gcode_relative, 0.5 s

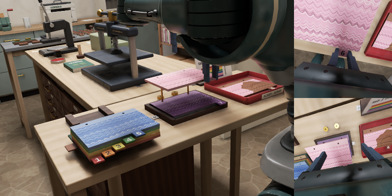R 502 -187 209, 2 -1 -100, -18 -98 0, 110. L 358 -140 126, -1 -1 -100, -16 -99 1, 26. Base. Camera -252 615 423, 74 -58 -35, -64 -77 -8

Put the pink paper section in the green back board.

T2 G91 G1 X-5.6 Y-8.0 Z-5.8 A0.0 B0.0 C0.0 S0.3
